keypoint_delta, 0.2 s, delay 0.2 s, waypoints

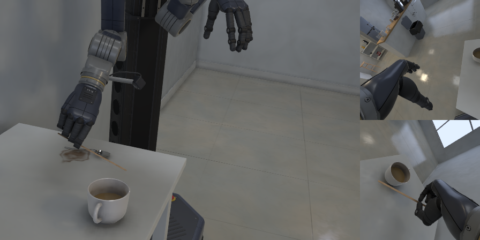R -186 461 896, -28 96 -4, 6 -3 -100, 0, tips 18 36 106, 19 52 108, 7 43 70, -10 41 62, -22 40 56. L 125 217 1064, 0 100 0, -53 0 85, 96, tips 15 12 123, 21 -106 124, 4 -106 125, -13 -107 122, -28 -104 102. Camera 1292, 4 38 92, 99 -11 0

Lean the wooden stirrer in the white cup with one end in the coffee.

R527469445443475508442476508t500502499i500499499m500500500r500500499l500500500 L500500500500500500500500500
